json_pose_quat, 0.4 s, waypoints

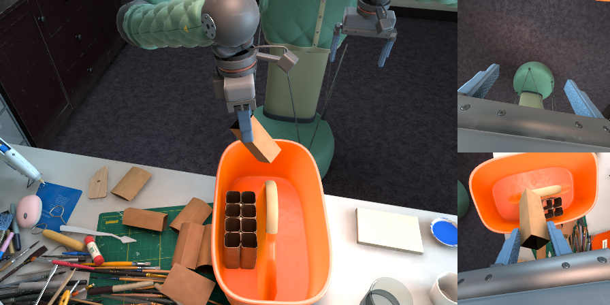R 933 -91 331, 9 17 -98, 97 19 12, 44. L 579 134 286, 0 0 -100, 0 -100 0, 110. Camera 1423 -27 797, -66 -13 -74, -20 98 0
{"right": {"position": [0.933, -0.091, 0.331], "rotation": [0.022, -0.630, -0.771, -0.095], "gripper": 0.044}, "left": {"position": [0.579, 0.134, 0.286], "rotation": [0.001, -1.000, 0.000, 0.001], "gripper": 0.110}}

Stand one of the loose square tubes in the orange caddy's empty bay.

{"right": {"position": [0.963, -0.002, 0.324], "rotation": [-0.083, -0.586, -0.806, 0.011], "gripper": 0.042}, "left": {"position": [0.579, 0.135, 0.286], "rotation": [0.000, -1.000, 0.000, 0.001]}}
